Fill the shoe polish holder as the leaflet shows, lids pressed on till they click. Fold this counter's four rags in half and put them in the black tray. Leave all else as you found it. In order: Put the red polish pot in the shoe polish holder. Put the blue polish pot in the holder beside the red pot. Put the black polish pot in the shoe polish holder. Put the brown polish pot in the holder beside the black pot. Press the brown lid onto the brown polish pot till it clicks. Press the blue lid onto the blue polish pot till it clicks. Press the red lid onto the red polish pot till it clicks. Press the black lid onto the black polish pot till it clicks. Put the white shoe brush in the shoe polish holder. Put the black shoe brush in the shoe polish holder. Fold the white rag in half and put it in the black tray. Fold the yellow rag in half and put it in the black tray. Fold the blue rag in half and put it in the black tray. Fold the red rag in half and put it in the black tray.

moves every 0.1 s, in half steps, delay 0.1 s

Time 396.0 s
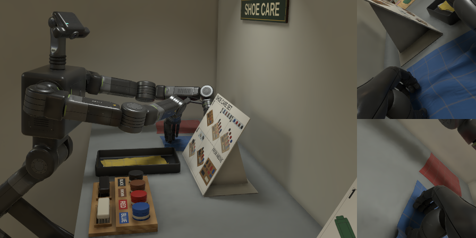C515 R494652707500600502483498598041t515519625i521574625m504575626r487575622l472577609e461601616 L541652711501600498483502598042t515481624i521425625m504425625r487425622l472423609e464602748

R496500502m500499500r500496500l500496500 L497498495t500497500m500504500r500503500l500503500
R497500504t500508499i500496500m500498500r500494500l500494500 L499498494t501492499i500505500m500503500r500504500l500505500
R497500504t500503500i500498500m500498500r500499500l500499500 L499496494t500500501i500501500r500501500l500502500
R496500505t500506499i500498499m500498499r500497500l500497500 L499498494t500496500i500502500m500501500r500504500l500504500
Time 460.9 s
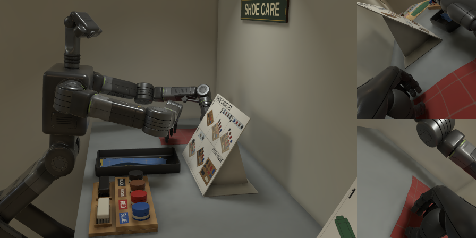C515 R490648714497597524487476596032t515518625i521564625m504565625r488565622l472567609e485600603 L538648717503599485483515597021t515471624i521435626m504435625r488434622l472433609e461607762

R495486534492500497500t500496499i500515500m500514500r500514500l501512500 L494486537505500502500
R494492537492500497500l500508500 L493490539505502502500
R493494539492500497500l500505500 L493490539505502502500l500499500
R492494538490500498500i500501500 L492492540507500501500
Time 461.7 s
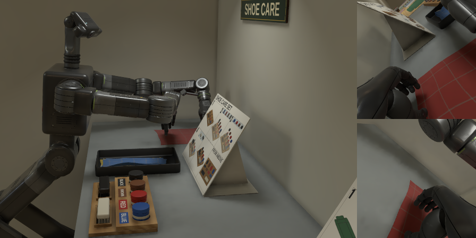C515 R489645728498599512485488598055t515512624i521582625m504582625r487582622l472584610e486594621 L536644732501600492484508598042t515482625i521425626m504425625r487424622l472423609e459602767

R494494537490500498500 L493490539507500501500
R494492537490500498500 L492490538507500501500
R494492537492500497500 L494492537
R493492531495500498500 L493494531505502502500
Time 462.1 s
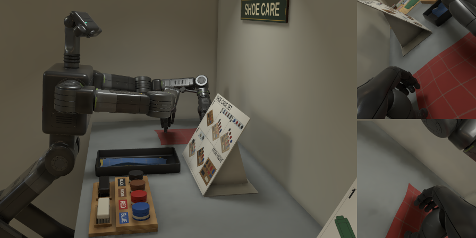C515 R488644735499600506485494599055t515512624i521582625m504582625r487582622l472584610e485591632 L535643741501600496484505599042t515482625i521425626m504425625r487424622l472423609e458600769

R495494521 L496494522
R498496510497500499500 L497494511
R499498503
hold
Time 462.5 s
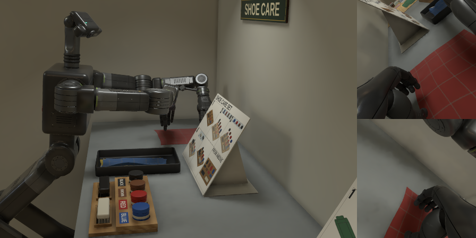C515 R488644740499600503485497599055t515512624i521582625m504582625r487582622l472584610e483590638 L535642746500600498485502599042t515482625i521425626m504425625r487424622l472423609e458598769

hold
hold
R497502495r500501500
R496506493
R496512488500498500500
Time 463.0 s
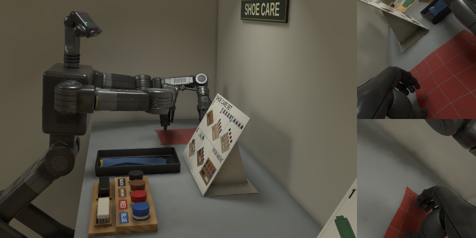C515 R488644740500600502485498599055t515512624i521582625m504582625r487582622l472584610e483590638 L535642746500600498485502599042t515482625i521425626m504425625r487424622l472423609e458598769

R496514488
R497516486
R497518486
R498518488
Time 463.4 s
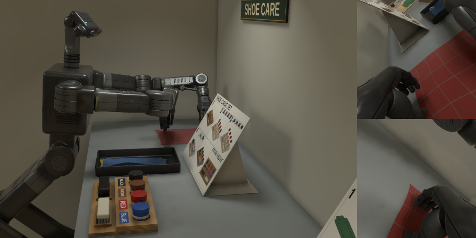C515 R487647738499600502484498599055t515512624i521582625m504582625r487583622l472584610e483592637 L535642746500600498485502599042t515482625i521425626m504425625r487424622l472423609e458598769

R495516491
R497512495e497520499
R498510496e497524499
R499508498
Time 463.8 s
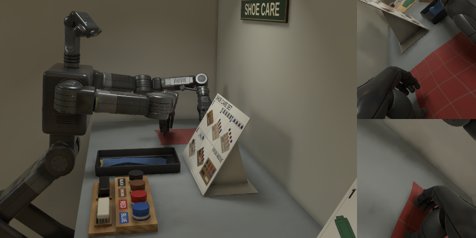C515 R487651736499600502484498599055t515512624i521582625m504582625r487583622l472584610e483595635 L535642746500600498485502599042t515482625i521425626m504425625r487424622l472423609e458598769

R499504498
R499502498
Rt500502500i500498500m500499500r500498500l500499500
R497500499t501505500r500494500l500494500
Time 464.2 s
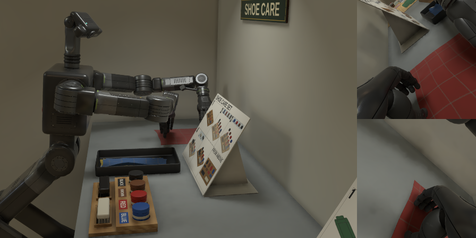C515 R487652736499600502484498599055t515512624i521582625m504582625r487583622l472584610e483597635 L535642746500600498485502599042t515482625i521425626m504425625r487424622l472423609e458598769

R496500502t500503500i500498500m500498500r500498500l500499500
R497500504t501505500i500498500m500499500r500495500l500496500
R496500505t501514499i500494500m500497500l500497500
R496498505t500501500i500497500m500496500r500498500l500498499
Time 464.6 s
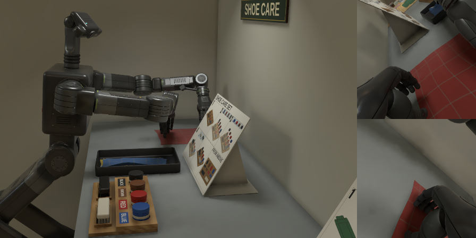C515 R487652737500600502484498599052t515512624i521579625m504580625r487578622l472580610e483597636 L535642746500600498485502599042t515482625i521425626m504425625r487424622l472423609e458598769

R496500505t501510500i500496500m500497500r500497500l500497500
R498500505t500501500r500499500l500499500
R497500504t500505500i500497500m500496500r500497500l500497500
R497500504t501510499i500496500m500498500r500496500l500496500
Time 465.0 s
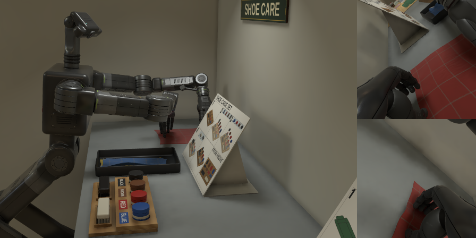C515 R487652738500600502484498599045t515515624i521574625m504576625r487575622l472577609e482597637 L535642746500600498485502599042t515482625i521425626m504425625r487424622l472423609e459598769

R497500504t502522496i500491498m500495499r500496500l500496500
R497500504t501500500i500498500m500497500
R496498505t500505500i500497500r500495500l500495500
Rt501513497i500491498m500495499r500495500l500495500 L496496497
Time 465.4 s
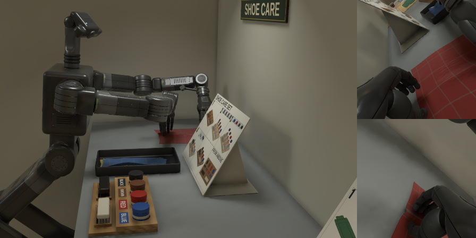C515 R487652739499600502484498599029t516526623i521569625m504572625r488571622l472573609e482597638 L535642746500600498485502599042t515482625i521425626m504425625r487424622l472423609e459598769

R499498498t502524493i500486496m500492498r500495500l500495500
Rt501517495i500490498r500496500l500496500
R499498498t498485504i500510503m500503502r500505500l500505500
Rt498477506i500514503
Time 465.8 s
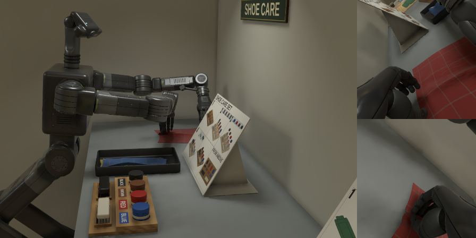C515 R487652739499600502484498599003t517543619i521558623m504565623r488565622l472567609e482597638 L535642746500600498485502599042t515482625i521425626m504425625r487424622l472423609e458599770

hold
Rt500494501i500502500m500499500r500499500l500499500
Rt500497501i500497500
R499500498t500502500i500496500m500495500r500495500l500496500
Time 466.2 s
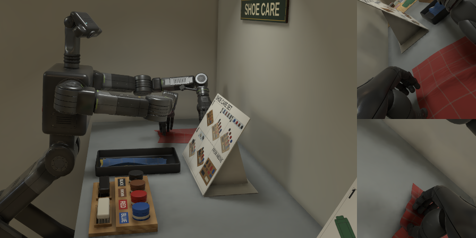C515 R486652740499600502484498599029t515526624i521570625m504569625r488570622l472572609e482597638 L535642746500600498484502599042t515482625i521425626m504425625r487424622l472423609e458598770

R498500501t500502500i500496500m500497500l501497500
Rt500508498m500498499r500495500l501495500
Rt502521494i500491498m500496498r500496500l500495500
R498500501t503533487i500485495m500492497
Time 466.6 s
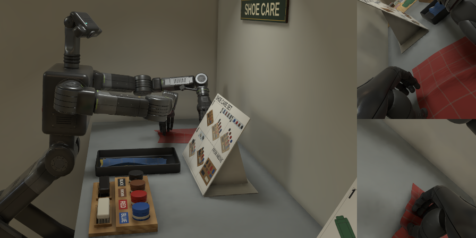C515 R486652740500600502484498599021t515529624i521565625m504565625r488564622l473567610e482597639 L535642746500600498485502599042t515482625i521425626m504425625r487424622l472423609e458599770

Rt504530487i499485494m500491497r500498500l500498500
R497496499t502516493i499490497r500497500l500497500
hold
Rt502514493i500488496m501494499r500497500l500497500
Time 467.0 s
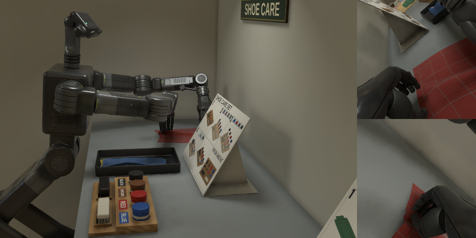C515 R486652740499600502484498599000t516547619i520560624m504560623r488561622l472563610e482597639 L535642746500600498485502599042t515482625i521425626m504425625r487424622l472423609e458599770

Rt502516492i500486495m501493498r500497500l500497500
R497496499t503518491i500485495m501492498
Rt502519490i499484494m500492497r500498500
R497496499t502520490m500491497r500498500l500498500
R499496498t502521489i499483493
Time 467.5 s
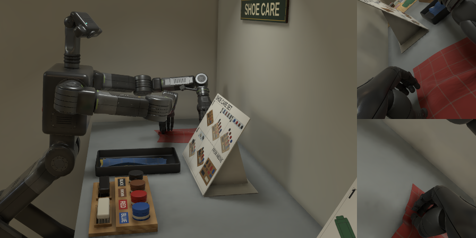C515 R486652740499600502484498599000t517547620i521560625m504559624r488557622l472559610e482597639 L535642746500600498485502599042t515482625i521425626m504425625r487424622l472423609e458599770

R499496498m501491497r500498500
Ri500482493l501499500
R499494498
R498490496t502520490l500499500
R498480496t501519490i498483493r500499500
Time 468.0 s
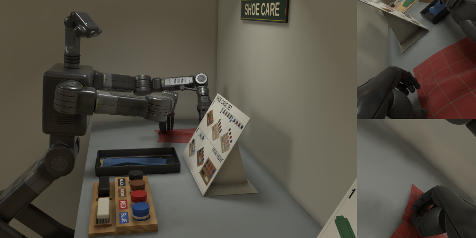C515 R486652740499600502484498599000t518547620i522560625m504558625r488555622l473557610e482597639 L535642746500600498485502599042t515482625i521425626m504425625r487424622l472423609e458599770

R498472496t501518491i498483494l500499500
R498466496t501516492i499484494
R497466495t501515493i500484495l500499500
R495466494t501514494i499485495m500494498r500499500
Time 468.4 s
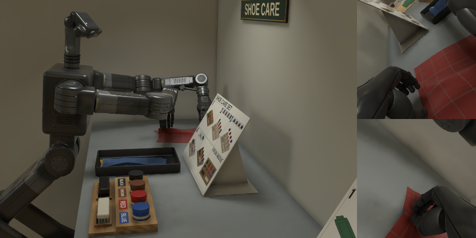C515 R486647740500600502484498599000t518547620i521561625m504557624r488554622l472556610e482595639 L535642746500600498485502599042t515482625i521425626m504425625r487424622l472423609e458599770

R495466494t500513494
R497472495t500511495i499487495r500499500l500499500
R498480496t500509496i499487496m500497499
Rt499508497i499488496r500499500
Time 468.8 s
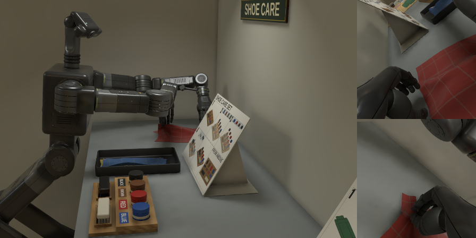C515 R486641739500600502484498599000t518547621i521560626m504555624r488553622l472555610e483592638 L535642746500600498485502599042t515482625i521425626m504425625r487424622l472423609e458599770

Rt499507498i499489497
Rt499506498i500490497l500499500
Rt499504499m500498499
Rt499502499i499491497r500499500
Ri499492497
Rt499500500i499493498m501499500 Lt500502500i500498500m500498500r500498500l500498500
R496498497t499500500 L496498497t500504500i500496500m500496500r500496500l500496500
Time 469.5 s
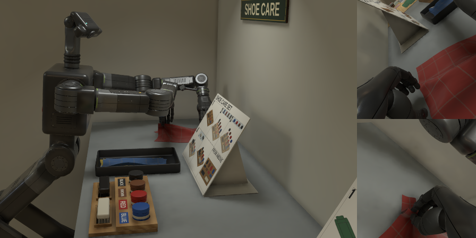C515 R486641739499600502484498599000t517546622i521560626m504554624r488552622l472554610e483592638 L535642746500600498485502599042t515482625i521425626m504425625r487424622l472423609e458599770

R494500497 L494498497r500497500
R489506497t499501500i500495498 L489498497t500502500
R487510496t499500500e499500498 L487498496
R484514495e499502498 L486498494
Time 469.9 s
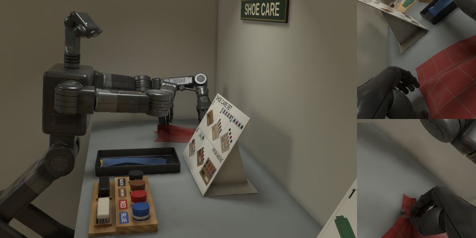C515 R485642739499600502484498599000t517544623i521558626m504554625r488552622l472554610e483592637 L534642746500600498485502599049t515485625i521421626m504421625r487421622l472419609e458599771

R484512495t499500500i499497499m500501500e501504497 L486500494
R484516495e501508497 L484500495
R484514495t499502500 L484500495
R484512495i500497499 L484498495
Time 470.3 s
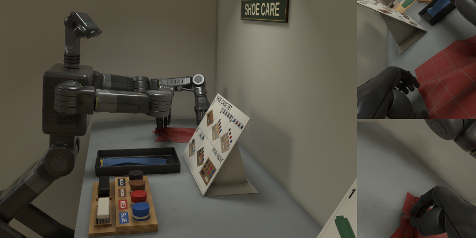C515 R482645739499600502484498599000t516542623i521557625m504555625r488552622l472554610e483592637 L531643745500600498485502599049t515485625i521421626m504421625r487421622l472419609e455601773

R482512496t500503499m500499500 L484500495
R487510496t500502499l500499500 L487500496
R491506496t500501500i500498500
Rt500499500m499500500
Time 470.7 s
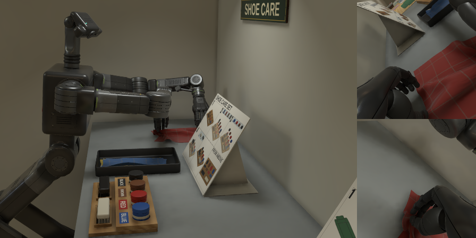C515 R480647738500600502484498599000t516542623i521557625m504554625r488552622l472553610e483593636 L529643745500600498484502599049t515485625i521421626m504421625r487421622l472419609e453602776

R496498497i500499500
Rr500499500 L496496497
hold
hold
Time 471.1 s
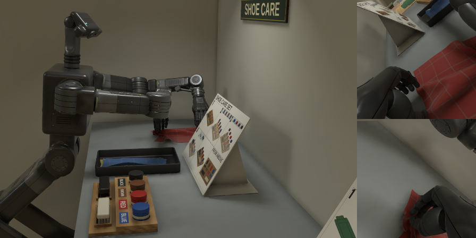C515 R479648738499600502484498599000t516541623i521556625m503554625r488551622l472553610e483594636 L529643745500600498485502599049t515485625i521421626m504421625r487421622l472419609e453602776

Rt500499501 L488498495t500505500i500495500m500495500r500495500l500495500
L478498491e481500519
L468502490
L469504491t500501500i500499500m500499500
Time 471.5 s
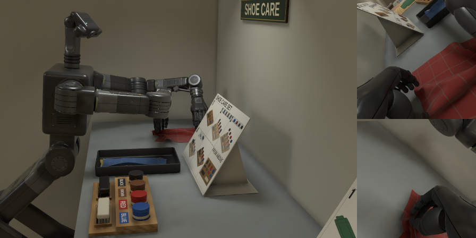C515 R479648738499600502484498599000t515540624i521556625m503554625r488551622l472553610e483594636 L526643744500600498485502599057t515489625i521417626m504417625r487417622l472414609e451602778

Rl501499500 L478512491
L491516496
L498518496
L499516498
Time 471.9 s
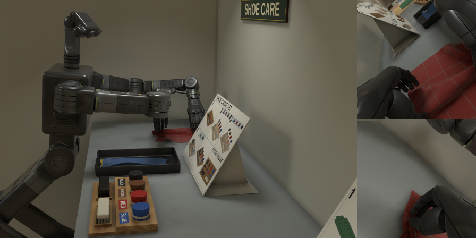C515 R479648738499600502484498599000t515540624i521556625m503554625r488551622l473552610e483594636 L523646743500600498484502599058t515490625i521417626m504417625r487416622l472414609e447604781

L499514498
L497514499
L498512496
L498512496
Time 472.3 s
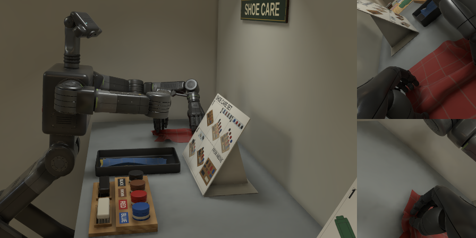C515 R479648738499600502484498599000t515540624i521556625m503554625r488551622l473552610e483594636 L523650743500600498485502599058t515490625i521417626m504417625r487416622l472414609e447605780

L498508496
L497508499
L499504498
L499502498t500498500i500502500m500502500r500502500l500502500
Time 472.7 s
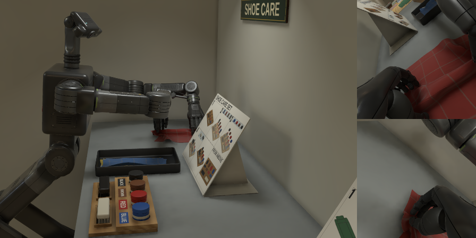C515 R479648738499600502484498599000t515540624i521556625m503554625r488551622l473552610e483594636 L523652743500600498485502599058t515490625i521417626m504417625r487416622l472414609e447606780

L498500496t500493500i500503500r500506500l500506500
L499500494t501484498i500508499m500504499
Lt502471495i500514499m500507499l500504500
L500500491t503465490i499518497m500511498r500504500l500504500
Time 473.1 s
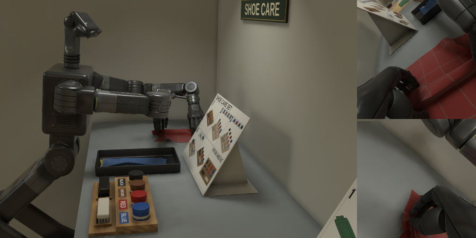C515 R479648738500600502484498599000t515540624i521556625m503554625r488551622l473552610e483594636 L523652743500600498484502599046t515481624i521422625m504420625r487422622l472419609e447607780

L498498492t501477494m500511499r500507500l500507500
L498496492t500492498r500508500l500508500
L499496494t499506503i500499500m500502500r500504500l500504500
L499496494t498519506i501492502m500496501r500498500l500498500
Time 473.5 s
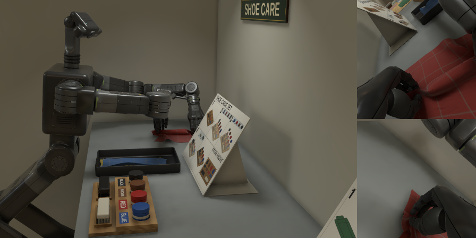C515 R479648738499600502484498599000t515540624i521556625m503554625r488551622l473552610e483594636 L523652742500600498485502599005t517455618i520438623m504431623r487429622l472427609e447607780

Lt498525506i501488503m500493502r500495500l500495500
Lt499520504i501490502
hold
Lt500507501i500498500r500499500
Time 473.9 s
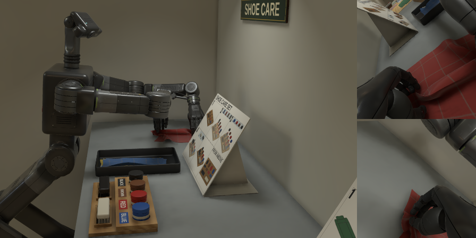C515 R479648738499600502484498599000t515540624i521556625m503554625r488551622l473552610e483594636 L523652741500600498485502599038t515478624i521426625m504425625r487425622l472423609e447607780

hold
Lt500505500
hold
Lt500501500i500502500m500502500r500502500l501502500
L498500501t500495500m500501500r500506500l501505500
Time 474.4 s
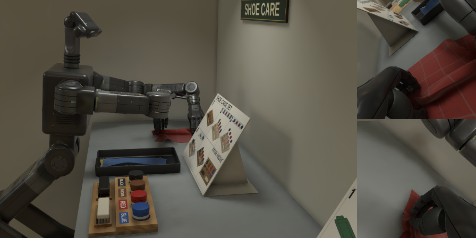C515 R479648738499600502484498599000t515540624i521556625m503554625r488551622l473552610e483594636 L523652741500600498485502599042t515482624i521425625m504425625r487425622l472423609e448607780

L497500504t500499500m500502500r500502500l500502500
L497500504t500498500i500501500r500504500l500503500
L497500504t501484497i500509499m500505499r500504500l500504500
L498498505t503472492i499516497m500509498
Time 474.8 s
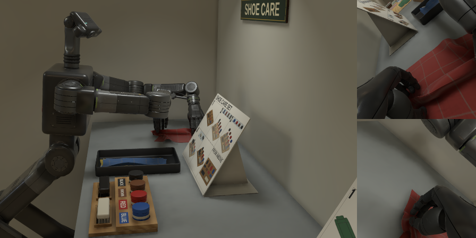C515 R479648738499600502484498599000t515540624i521556625m503554625r488551622l473552610e483594636 L523652742500600498485502599037t515478624i521427625m504427625r487429622l472427609e447607780

L497498504t504465488i499519495m500511497r500504500l500504500
L497498504t503475489i499515495m500511497r500505500l500505500
Lt501490496i500509497m500508498r500507500l500507500
L498496501t500497500i500507499m500503501r500506500l500506500
